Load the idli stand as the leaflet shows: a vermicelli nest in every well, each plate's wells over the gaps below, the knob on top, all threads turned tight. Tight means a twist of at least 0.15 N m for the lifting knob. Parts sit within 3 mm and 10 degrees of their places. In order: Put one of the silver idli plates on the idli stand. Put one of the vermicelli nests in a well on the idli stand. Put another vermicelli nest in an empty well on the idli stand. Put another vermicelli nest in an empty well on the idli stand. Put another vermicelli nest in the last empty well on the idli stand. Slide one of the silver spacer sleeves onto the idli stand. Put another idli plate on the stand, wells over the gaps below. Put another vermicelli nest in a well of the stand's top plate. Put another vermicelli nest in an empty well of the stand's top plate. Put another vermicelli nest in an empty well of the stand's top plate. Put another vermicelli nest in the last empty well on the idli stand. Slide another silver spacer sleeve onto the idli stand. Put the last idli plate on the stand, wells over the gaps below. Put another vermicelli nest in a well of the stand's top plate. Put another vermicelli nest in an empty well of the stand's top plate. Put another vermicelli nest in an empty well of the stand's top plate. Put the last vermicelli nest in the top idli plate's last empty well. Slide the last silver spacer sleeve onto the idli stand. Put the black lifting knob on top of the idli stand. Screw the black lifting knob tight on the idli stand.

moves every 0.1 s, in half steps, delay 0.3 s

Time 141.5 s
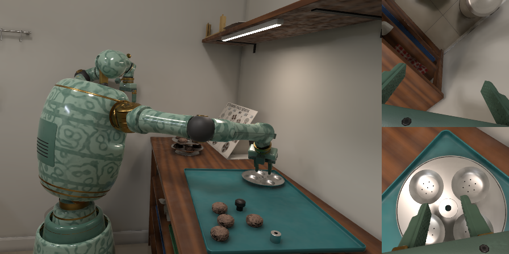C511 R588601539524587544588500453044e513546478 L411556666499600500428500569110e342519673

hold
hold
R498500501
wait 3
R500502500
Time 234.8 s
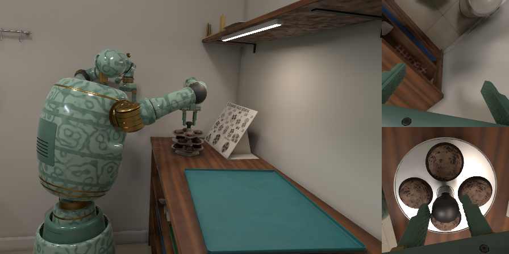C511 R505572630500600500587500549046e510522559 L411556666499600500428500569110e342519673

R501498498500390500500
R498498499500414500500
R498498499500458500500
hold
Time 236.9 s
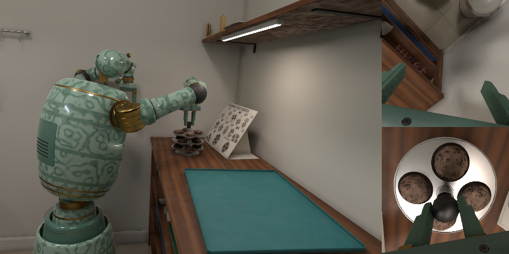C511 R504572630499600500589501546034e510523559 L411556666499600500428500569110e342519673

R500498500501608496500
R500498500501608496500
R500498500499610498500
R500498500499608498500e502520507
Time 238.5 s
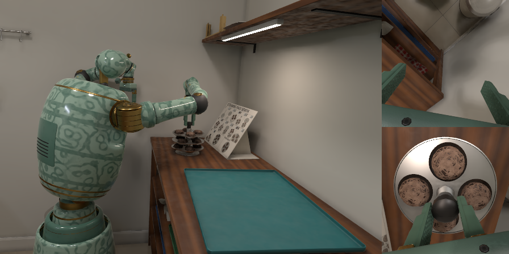C511 R505572630500600500408500460034e512534561 L411556666499600500428500569110e342519673

R498500499501542498500
hold
R498498499501500498500
hold
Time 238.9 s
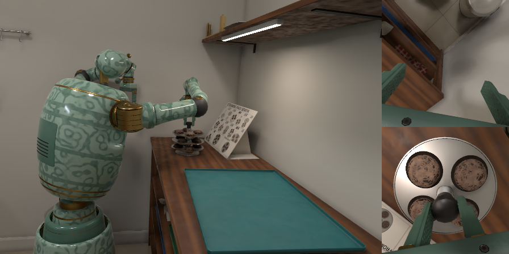C511 R505572630499600500406499533034e512538561 L411556666499600500428500569110e342519673

R498498499501498498511
hold
hold
R498500499
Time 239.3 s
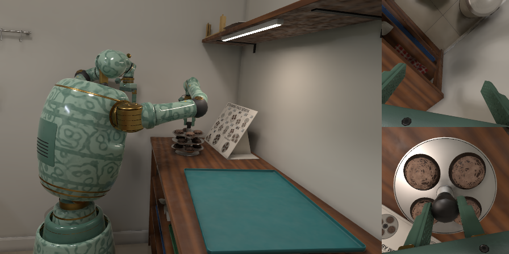C511 R505572630499600500408499538034e512538561 L411556666499600500428500569110e342519673

R498500499500476500500
R498500499500436500500
R501498498500406500500
R501498498500394500500
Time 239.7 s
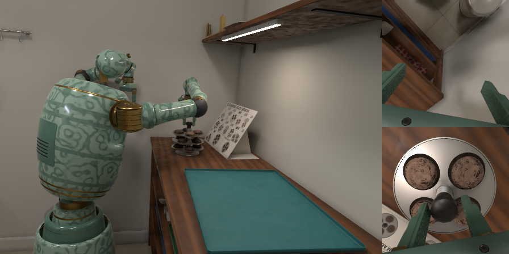C511 R504572630500600500407500537045e512538562 L411556666499600500428500569110e342519673

R501498498499394502500
R501498498499392502500
R500498500500394500500e499488498
R498498499500394500500
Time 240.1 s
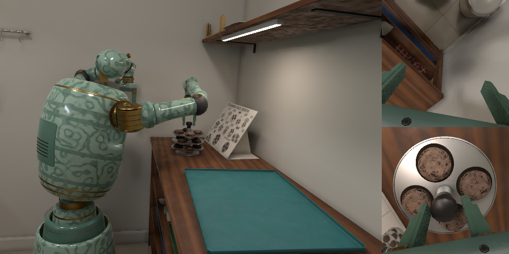C511 R504572630500600500402500479045e512535561 L411556666499600500428500569110e342519673

R498498499500394500500
R501498498500394500500
R501498498500394500500
R499500498500394500500
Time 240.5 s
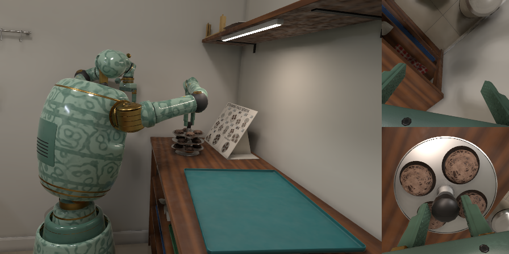C511 R504572630500600500446500416045e512532560 L411556666499600500428500569110e342519673

R498498499500394500500
R500498500499394502500
R500498500499394502500
R501498498500394500500
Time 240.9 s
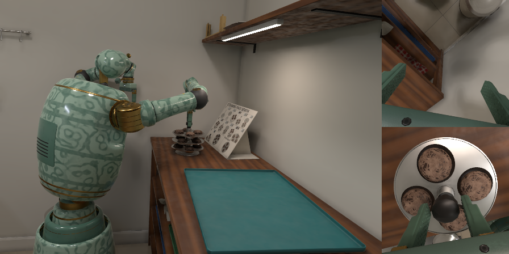C511 R504572630500600500522500402045e511528559 L411556666499600500428500569110e342519673

R499498498500392500500
R498498499500394500500
R500498500500394500500
R500498500500394500500
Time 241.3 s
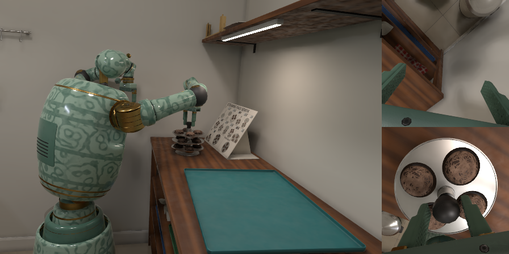C511 R504572630500600500584500446045e511525559 L411556666499600500428500569110e342519673

R499498498499394502500
R499498498499394502500e499498502
R501500498500396500500
R500500500500394500500
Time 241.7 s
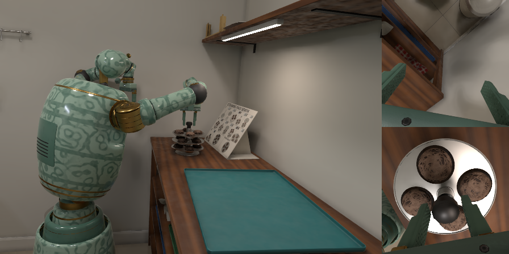C511 R504572630500600500598500522045e510523558 L411556666499600500428500569110e342519673

R500498500500418500500
R500498500500458500500
hold
hold
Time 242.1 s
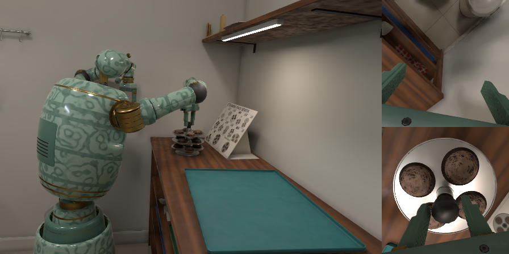C511 R504572630500600500554500584045e510521558 L411556666499600500428500569110e342519673

hold
R499498498500502500460
R499498498500500500460
R498498499500500500460
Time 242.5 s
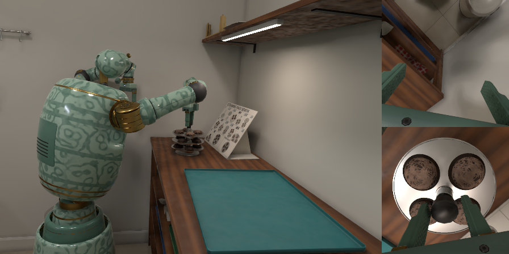C511 R505572630500600500537499593045e509521558 L411556666499600500428500569110e342519673

R500498500
R500498500500524500500
R500498500500566500500
R500498500500596500500
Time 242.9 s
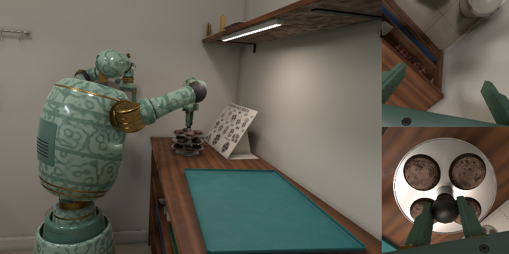C511 R504572630500600500537500593034e509521558 L411556666499600500428500569110e342519673

R500498500500604500500
R498498499501608498500
R498498499501606498500
R498498499501606498500
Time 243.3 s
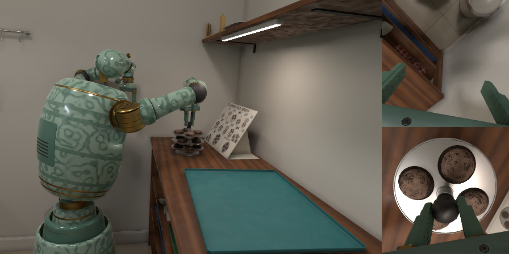C511 R504572630500600500578500563034e510522558 L411556666499600500428500569110e342519673

R498498499501608498500
R498498499501606498500
R498498499501606498500e504514501
R498498499501606498500
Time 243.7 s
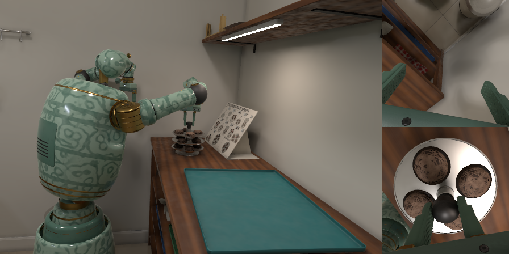C511 R505572630499600500599501489034e510524559 L411556666499600500428500569110e342519673

R498498499499606498500
R498498499499606498500
R498500499499608498500
R498500499499606498500
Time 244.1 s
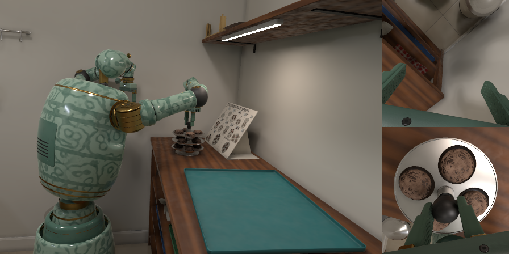C511 R505572630499600500563501422034e511526559 L411556666499600500428500569110e342519673

R498500499499606498500e501516504
R498500501499606498500
R498500501500606500500
R498500501500606500500
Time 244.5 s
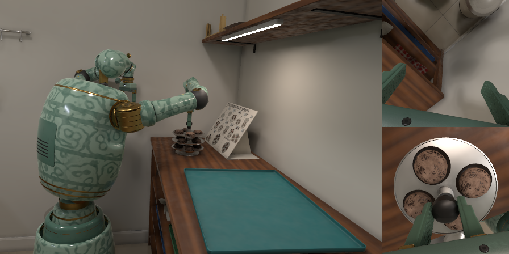C511 R505572630500600500489500401034e512529559 L411556666499600500428500569110e342519673

R498500501500606500500
R498500501501608498500
R498500501501608498500
R498500501501606498500e500524506
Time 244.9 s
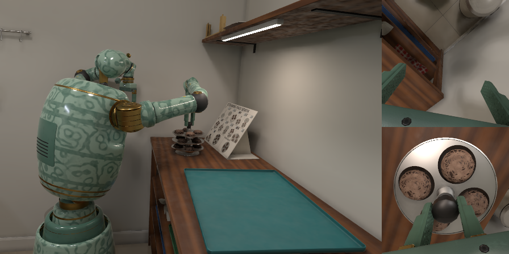C511 R505572630500600500422500437034e512532560 L411556666499600500428500569110e342519673

R498500501501606498500
R498500501501584498500
R498500501501542498500
hold
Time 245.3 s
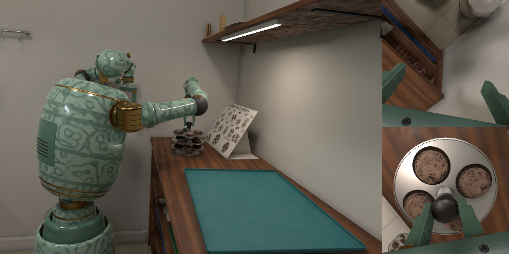C511 R505572630500600500401500511034e512536561 L411556666499600500428500569110e342519673

hold
R498500501501498498512
hold
hold
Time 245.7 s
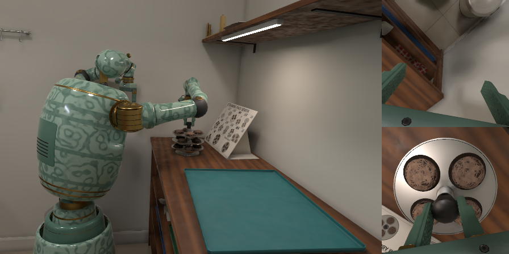C511 R505572630499600500408500539034e512538561 L411556666499600500428500569110e342519673

hold
R501498498500492500500
R499498498500456500500
R499498498500416500500
